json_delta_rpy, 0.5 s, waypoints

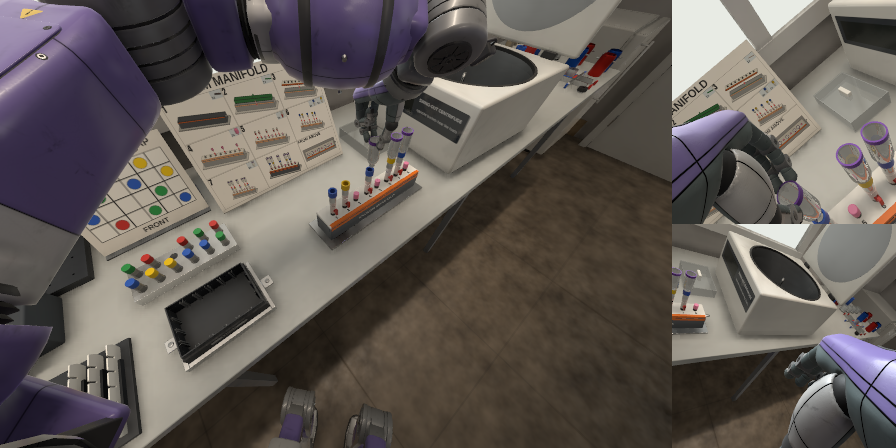R 358 -352 1114, 0 0 -100, 100 0 0, 96, tips 15 -12 123, 21 106 124, 4 106 125, -13 107 122. L 579 20 981, 0 -1 -100, -76 -65 0, 19, tips 15 -30 124, 24 -64 125, 6 -63 125, -10 -43 56. Base. Head 12 54. Camera 174 15 1244, 57 12 -81, 21 -98 0

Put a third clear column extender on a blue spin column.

{"right": {"position": {"x": 0.0, "y": -0.1, "z": -0.1}, "thumb": {"thumb_x": 0.0, "thumb_y": 0.1, "thumb_z": 0.0}, "index": {"index_x": 0.0, "index_y": -0.1, "index_z": 0.0}, "ring": {"ring_x": 0.0, "ring_y": -0.1, "ring_z": 0.0}}, "left": {"position": {"x": -1.0, "y": 3.0, "z": -20.8}, "rotation": {"roll": 0.6, "pitch": 0.9, "yaw": 0.0}, "grip": 0.04, "thumb": {"thumb_x": 0.4, "thumb_y": -9.8, "thumb_z": -2.4}, "index": {"index_x": -0.7, "index_y": 4.0, "index_z": -1.1}, "middle": {"middle_x": -0.3, "middle_y": 4.3, "middle_z": -1.4}, "ring": {"ring_x": 0.0, "ring_y": 0.0, "ring_z": -0.1}}, "head": {"pan": 0.2, "tilt": -0.1}}
